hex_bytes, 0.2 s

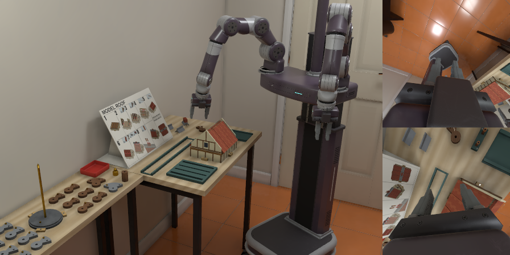R 41 787 2125, -11 95 28, 99 7 14, 66. L 528 689 1625, 1 100 3, -99 1 15, 28. Base. Camera 948, 0 37 93, 100 0 0

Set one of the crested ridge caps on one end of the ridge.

9D96F599774C738A344B37FC8037FE800800800B28800800800
